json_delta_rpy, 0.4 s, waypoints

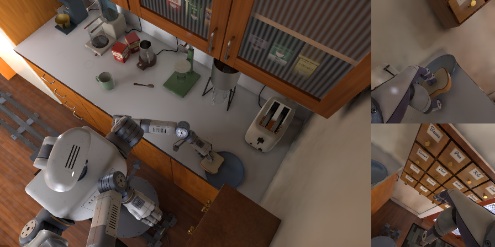R 290 51 344, 0 0 -100, 100 0 0, 96, tips 15 -12 123, 21 106 124, 4 106 125, -13 107 122, -28 104 102. L 345 442 27, 37 0 -93, -93 1 -37, 43, tips 15 -18 124, 23 -76 125, 6 -76 125, -10 -40 66, -21 -39 60. Base. Camera 464 22 1376, -22 36 -91, 83 56 2

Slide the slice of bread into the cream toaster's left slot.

{"right": {"position": {"x": -0.3, "y": -0.2, "z": 0.0}, "thumb": {"thumb_x": 0.0, "thumb_y": 0.1, "thumb_z": 0.0}}, "left": {"position": {"x": 0.0, "y": 0.0, "z": -4.0}, "rotation": {"roll": 0.0, "pitch": 0.1, "yaw": 0.0}, "grip": 0.44, "thumb": {"thumb_x": 0.0, "thumb_y": -0.2, "thumb_z": 0.0}, "index": {"index_x": 0.0, "index_y": -0.1, "index_z": 0.0}, "little": {"little_x": 0.3, "little_y": 0.0, "little_z": 0.1}}, "base": {"forward": -0.1, "left": 0.0, "turn_left": 0.0}}
